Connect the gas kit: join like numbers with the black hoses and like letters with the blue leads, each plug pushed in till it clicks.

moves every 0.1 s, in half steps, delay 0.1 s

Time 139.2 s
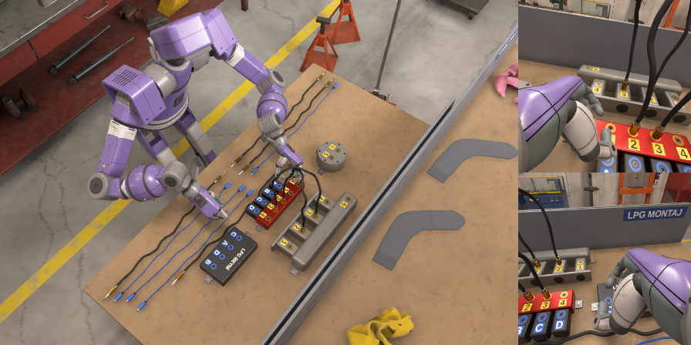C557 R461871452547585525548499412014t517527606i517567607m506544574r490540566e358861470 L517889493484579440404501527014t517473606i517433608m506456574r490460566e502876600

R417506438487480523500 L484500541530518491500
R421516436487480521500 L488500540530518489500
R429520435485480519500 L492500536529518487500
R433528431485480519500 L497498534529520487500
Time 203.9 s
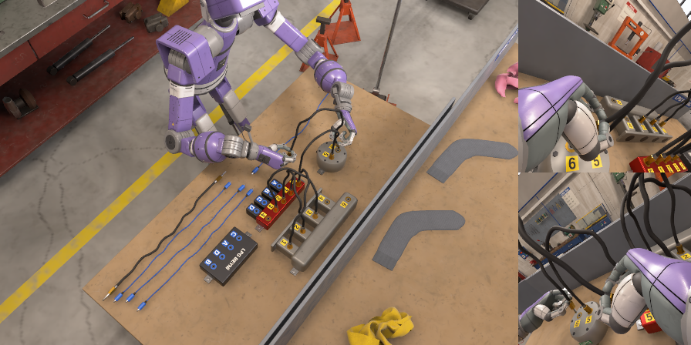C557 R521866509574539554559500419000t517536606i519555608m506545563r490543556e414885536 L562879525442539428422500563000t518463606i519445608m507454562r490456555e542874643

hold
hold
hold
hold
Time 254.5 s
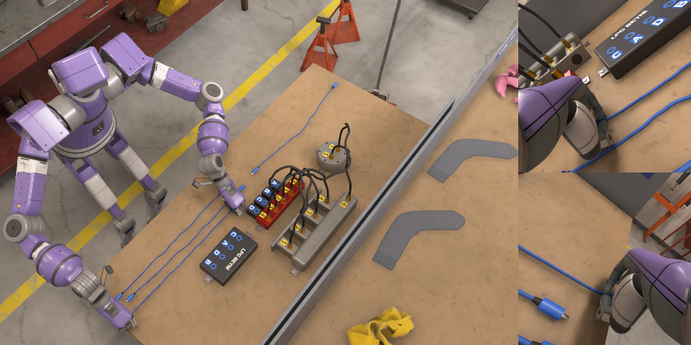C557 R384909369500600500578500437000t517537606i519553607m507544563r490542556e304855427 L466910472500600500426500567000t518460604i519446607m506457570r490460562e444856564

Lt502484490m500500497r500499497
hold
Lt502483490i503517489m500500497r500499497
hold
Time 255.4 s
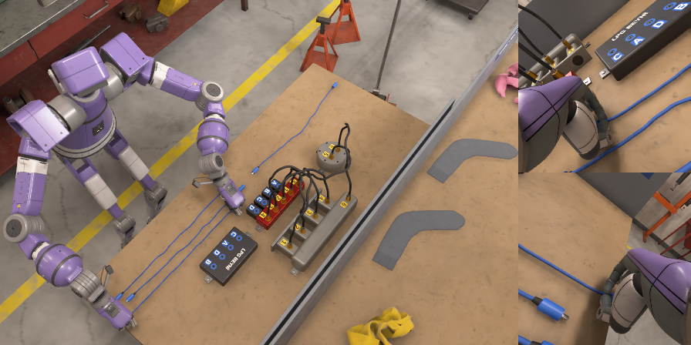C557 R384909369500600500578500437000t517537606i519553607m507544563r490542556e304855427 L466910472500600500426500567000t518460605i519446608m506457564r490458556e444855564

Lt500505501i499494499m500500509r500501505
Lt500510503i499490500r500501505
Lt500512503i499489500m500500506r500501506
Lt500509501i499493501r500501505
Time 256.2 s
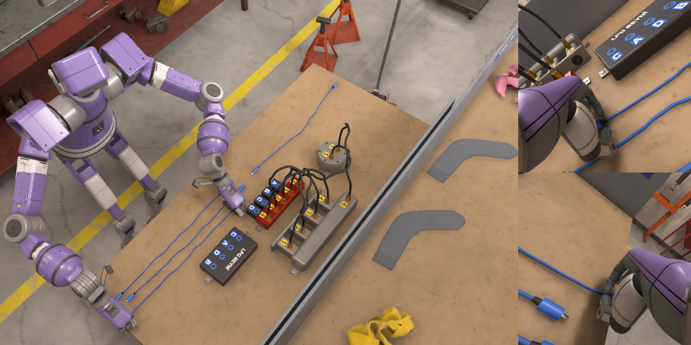C557 R383909369500600500578500437000t517537606i519553607m507544563r490542556e304855427 L466910472500600500426500567011t518471607i518435608m506457574r490460566e444855564

hold
L502502500500504500500
L504506502500508500500t500498500i500503500
L504506502500506500500t500496500i501505500
hold
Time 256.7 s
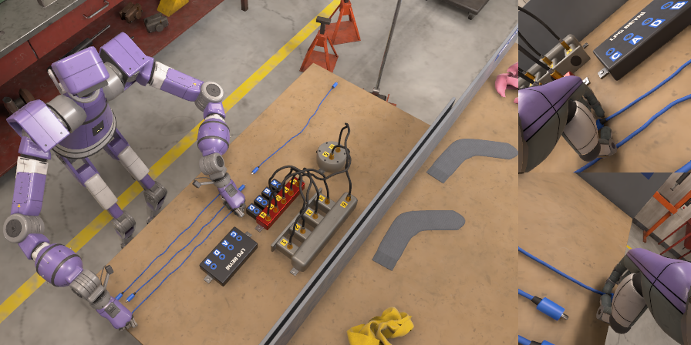C557 R383909369500600500578500437000t517537606i519553607m507544563r490542556e304855427 L467911472500600500428500569009t518470607i518436607m506457574r490460566e444855565

Lt499496500i500505501
Li500505501
hold
Lt500501499i500501499
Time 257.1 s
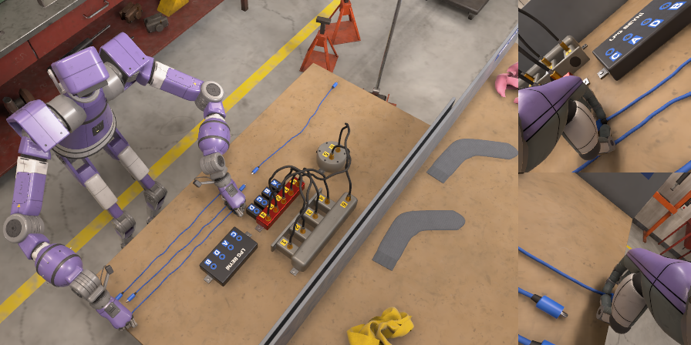C557 R383909369500600500578500437000t517537606i519553607m507544563r490542556e304855427 L467911472500600500428500570003t517467607i518441608m506457574r490460566e444855565

Lt501492495i502508495m500500499r500500499
Lt502484490i503516490m500500497r500500497
Lt503478487i504520487
Lt502485492i502514492m500500497r500500497
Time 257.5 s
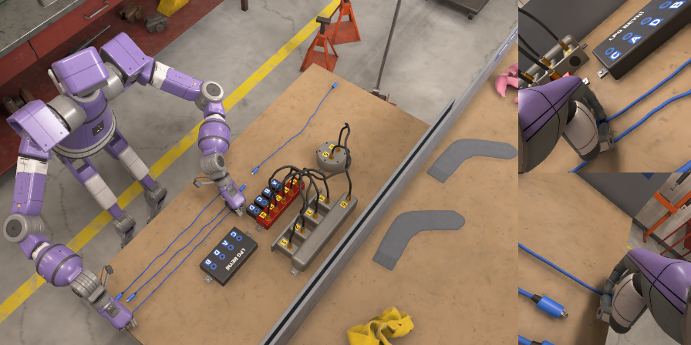C557 R384909369500600500578500437000t517537606i519553607m507544563r490542556e304855427 L467911472500600500428500570000t518463604i520446605m506457573r490460565e444855565

Lt501489495i501510495m500500497r500500497
Lt501490496i501509496m500500497
Lt502487493i502512493m500500497r500500497
Lt502485491i502515491m500500497r500499497
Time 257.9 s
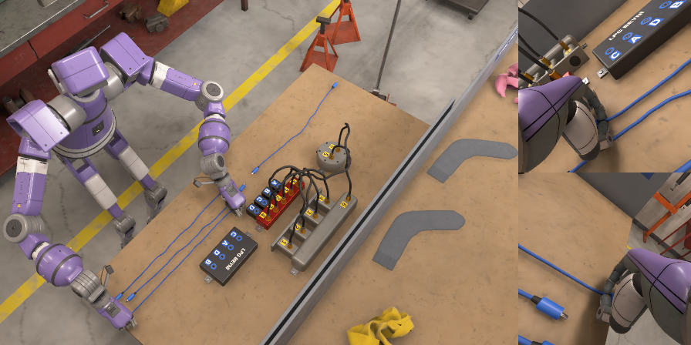C557 R384909369500600500578500437000t517537606i519553607m507544563r490542556e304855427 L467911472500600500428500570000t518462605i520447606m506457569r490460561e444855565

Lt503482489i503517489m500500497
Lt503481488i504518488m500500497r500499498
L500498502t503480487i504519487m500500497r500499498
L500494502m500499498
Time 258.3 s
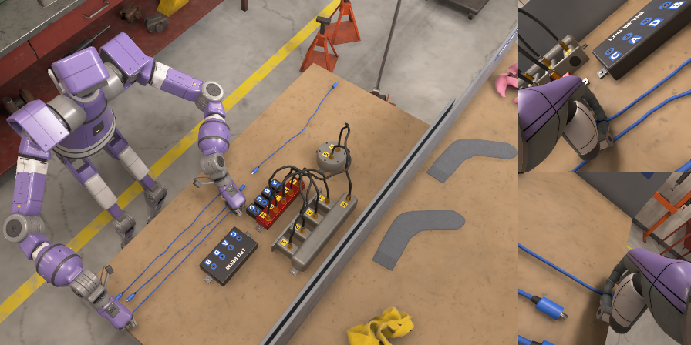C557 R384909369500600500578500437000t517537606i519553607m507544563r490542556e304855427 L467911472500600500428500570000t517462605i519447606m506456565r490459558e444855565

Rt502512494i502489494m500501500r500501499 L502492500m500499498r500499499
Rt503514492i503488492 L502496500
Rt503516491i503486491 Lt504480488i505520485m500499499r500499499
Rt503518489i503484489
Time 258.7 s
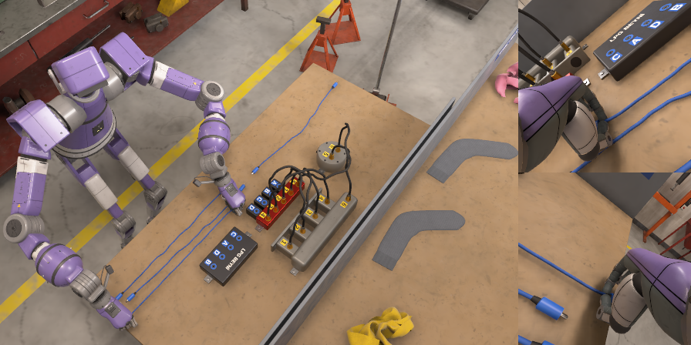C557 R384909369500600500578500437000t517537606i519553607m507545563r490543556e304855427 L467910472500600500428500570000t517461604i519447608m506456563r490458556e444855565

Rt504521486i505481486
R500498500502500498500t504522485i505480485 L500496500498500502500
R500496500504502494500 L500494500494498504500
R500494500508506490500 L500492500490492508500
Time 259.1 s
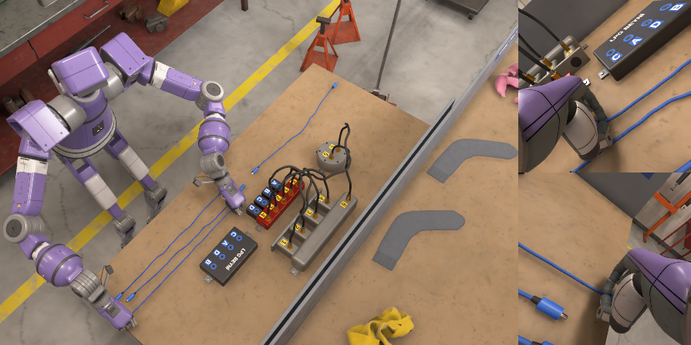C557 R384909369500600501578500437000t517538606i519552607m507545563r490543555e304855427 L467910472499600500428500570000t517461605i519447608m506455562r490457555e444855565

R500492502515508487500t503518489i504484489m500500499 L500490500485490511500
R500488502519510483500t503514492i503487492m500500498r500501499 L498486500481486515500
R502486502521512481500t502510495i502491495 L496484498477484519500
R502484504521514479500m499500500 L496484496475484519500
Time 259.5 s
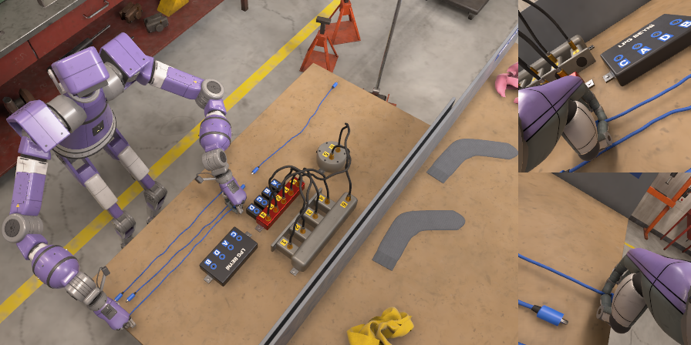C557 R384907370510599510574499433000t517538606i519552607m507545562r490543555e303855427 L466907472492599489423501564000t517461605i519447608m506455562r490457555e444856568

R504484506523514477500i502490494m500500501r500500501 L496482496475484519500
R506484506523514477500 L494482496473482519500
R508482508521514477500 L494482494473482517500
R508482510519514475500 L492482490473484517500e493512520
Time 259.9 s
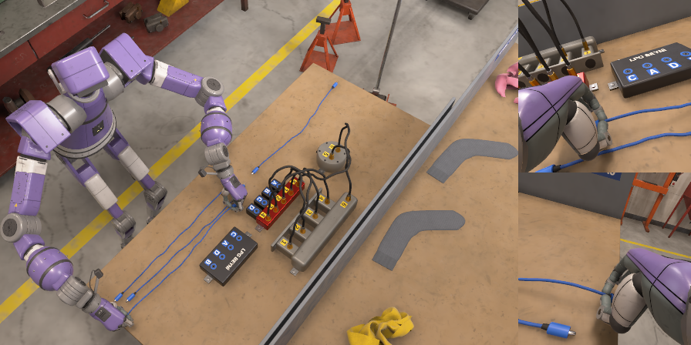C557 R385903371527593524566500425000t517537606i519553608m506545562r490544555e301856428 L465903470481593469415501553000t517461605i519447608m506455562r490457555e443858574

R511482513519512475500 L492482490473484515500e493512518
R521482521519510477500e490506506 L498480490473484513500e491514516
R535484528517510479500 L508480492475486511500
R550486536513506483500 L520478493480488509500
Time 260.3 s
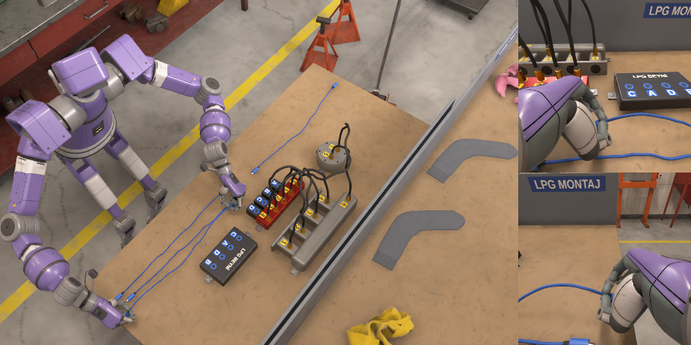C557 R389899375546582534559500419000t517537606i520552608m507545562r490544556e298858429 L464899467476582448409500542000t517461605i519447608m506455562r490457555e441861578

R566490545513502483500 L528480495482490509500
R578490551511500484500 L534482495484490507500
R582492554509500486500 L538484498486490505500
R584490556509498486500 L534486495486492505500
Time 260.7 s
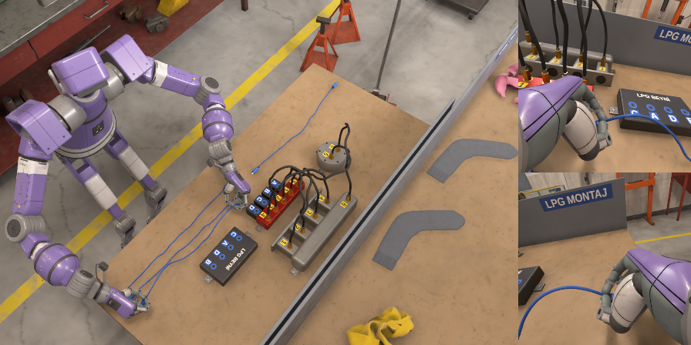C557 R403896384557572540557500418000t517537606i520553608m507545562r490544556e302862431 L470894466476573435406500535000t517461604i519447608m506455562r490457555e440863579

R584490556509498486500 L534488495484492505500
R584492556509500486500 L532492495484492503500
R586494556509500486500 L530494497486492503500
R586494556509498486500 L526496497486492503500
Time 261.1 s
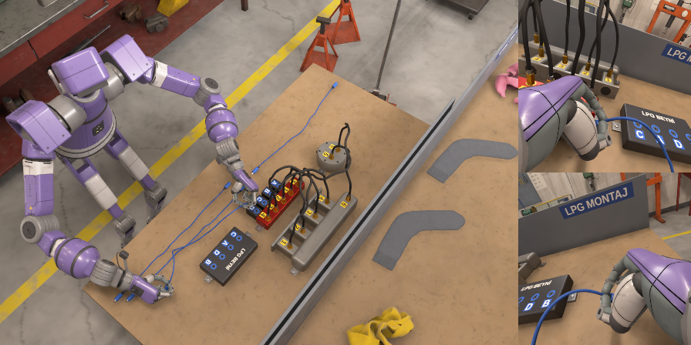C557 R421894397563563545557500418000t517537606i520553608m507545562r490544556e312868434 L477891464477564426404500529000t517461604i519447608m506455562r490457555e439863578

R584494556509498488500 L524498495484490503500
R584494556509500488500e557512519 L522500493484492503500
R584494558509500486500 L520502493484492503500
R584494556509500486500 L520502495486492503500
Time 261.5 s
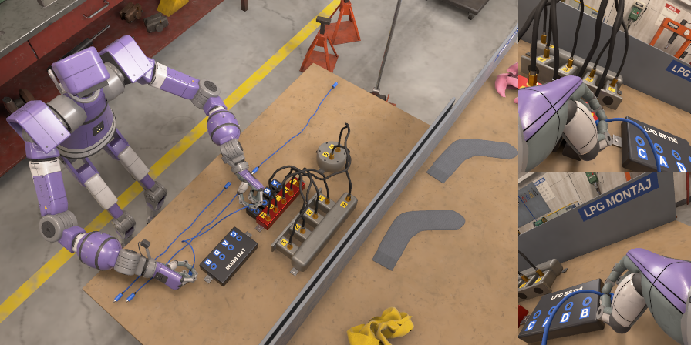C557 R440892409568554549558500419000t517537606i520553608m507545562r490544556e325871438 L482890463481554418403500523000t517461604i519447608m506455562r490457555e438866577

R582496556509500488500 L516502495486492503500
R576494551508500490500 L516500495486492503500
R562496545506500490500 L512502497488494503500
R545496530504500492500 L508500496492496502500
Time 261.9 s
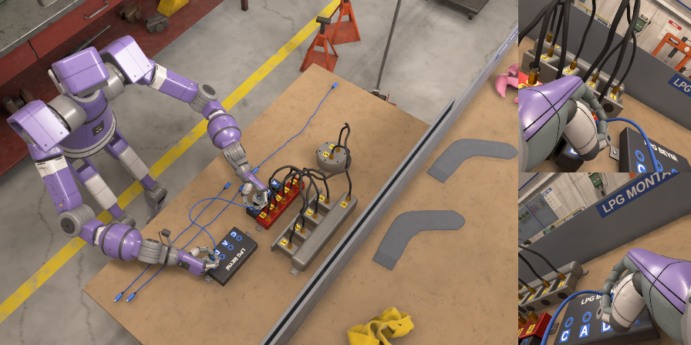C557 R457891421572545553559501419000t517537606i520553608m507545562r490544556e339873444 L486890461484545412402500518000t517461604i519447608m506455562r490457555e435869575

R529500519 L504500498496496500500
R514498509500500498500 L502500498
R504500502
hold
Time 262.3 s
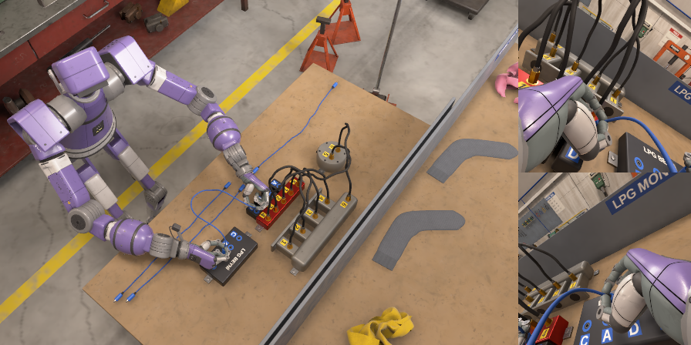C557 R465890426574541554559500419000t517537606i520553608m507545562r490544556e345873447 L488890461486541410401500515000t517461604i519447608m506455562r490457555e434871574

hold
hold
hold
hold
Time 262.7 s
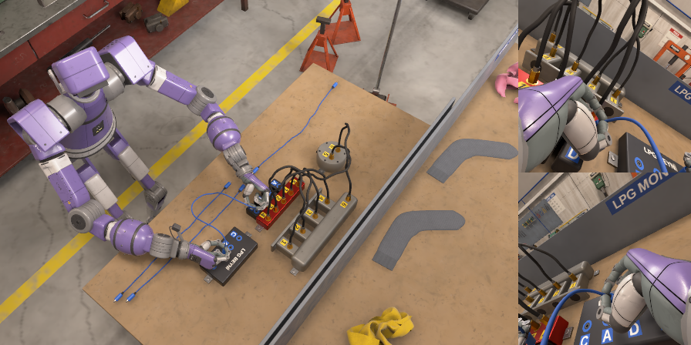C557 R465890426574541554559500419000t517537606i520553608m507545562r490544556e345873447 L488890461486541410401500515000t517461604i519447608m506455562r490457555e434871574

hold
hold
hold
hold
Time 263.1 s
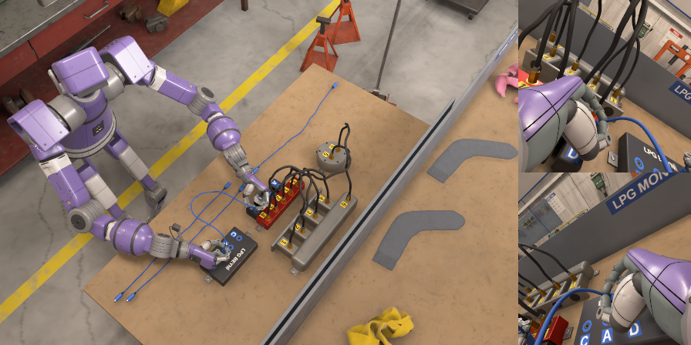C557 R465890426574541554559500419000t517537606i520553608m507545562r490544556e345873447 L488890461486541410401500515000t517461604i519447608m506455562r490457555e434871574

R496502500512506509500 L498504502501494514500
R494504500523510517500 L498508502503490526500
R496506500517508513500 L498510500503492520500
R500506500 L500508500
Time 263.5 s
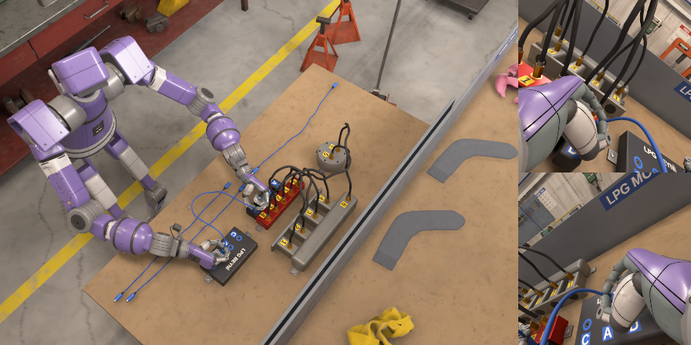C557 R464890426573541554556510418000t517537606i520553608m507545562r490544556e345873448 L487891461486540410401491512000t517461604i519447608m506455562r490457555e433872573

R500510500 L500510500
R500510500 L500510500t505479487i505520485
R500510500 L500510500t504481488i504518486e502496502
R500506498 L500506502t504483490i504516489m500500501r500500501
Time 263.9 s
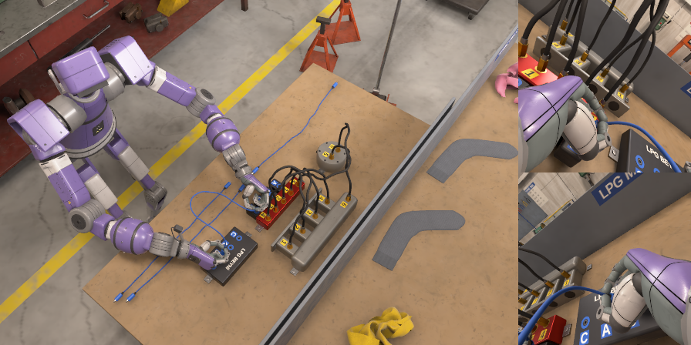C557 R464892426573541555554513417000t517537606i520553608m507545562r490544556e345873448 L487893461486541410401487510000t516461605i519448608m506455562r490457555e433872572

R494502494 L504500510
R488500489 L503498516
R485500485t502512493i502489493r500499500 L505496520t505482489i504517488m500501502r500501501
R487502487t502514492i502487492 L505500518
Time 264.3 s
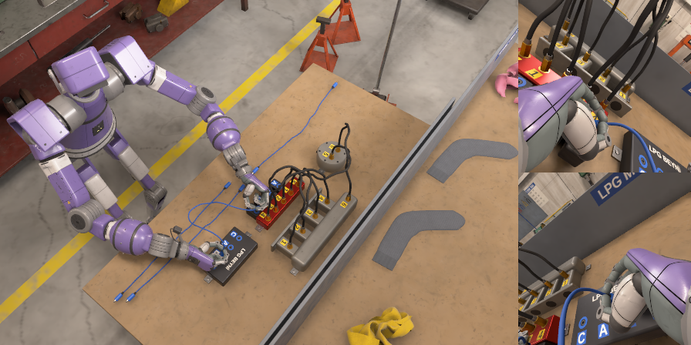C557 R463892425573541555554513417000t517537606i520553608m507545562r490544556e345873448 L488893463486541410401487510000t516462606i519448608m506455563r490457556e434871574

R494506494t503517490i503485490 L504504508t504481488i504518486m500500501
R500510500t504518489i504484488 L500506500t505480487
Rt504520487i504482486 L500506496t504481488
Rt504522485i505480485 Lt504483489i503516488
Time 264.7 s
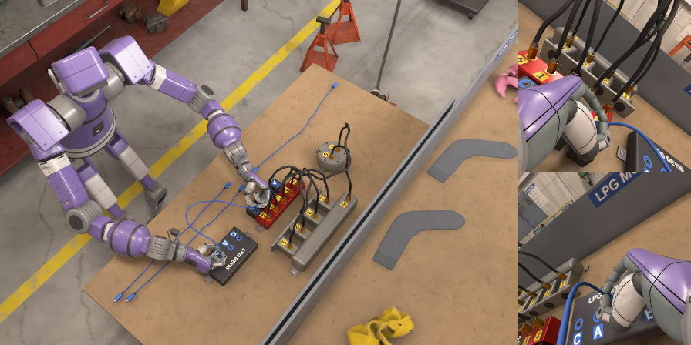C557 R461892423573540554554513417000t517538606i519552607m507545562r490543556e344873447 L488894465486541410401487510000t516461606i519448608m507455564r490458557e434871576

Lt504482489i503517487
Rt504522486 L500500500
Lt505481488i504518486
hold
